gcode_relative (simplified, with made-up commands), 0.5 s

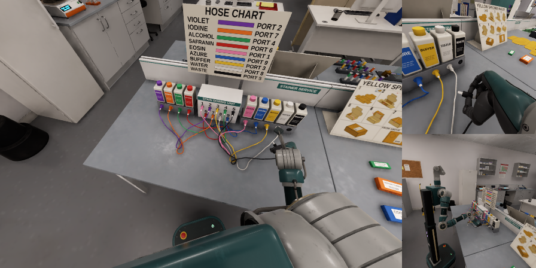R 347 -457 895, 48 3 -88, 5 -100 -1, 1, tips 17 35 106, 19 57 108, 7 45 62, -10 43 56, -22 42 51. Base. Head -15 56. Camera 118 -23 1514, 54 -14 -83, -26 -97 0

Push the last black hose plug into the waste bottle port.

G91 G1 X27.9 Y-106.2 Z-24.9 A-0.6 B-0.3 C-27.5 S0.0
